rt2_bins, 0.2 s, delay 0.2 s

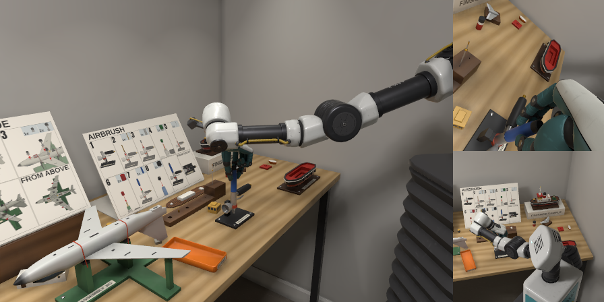R 571 -314 156, 0 0 -100, -61 -79 0, 11, tips 15 31 124, 24 55 126, 7 59 125, -10 41 65, -21 39 59. Base. Camera 641 625 538, -5 -95 -31, -100 5 0

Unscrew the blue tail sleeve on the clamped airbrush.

0 128 128 128 128 127 177 255 128 130 127 128 126 127 128 127 128 128 128 127 128 129 126 128 128 128
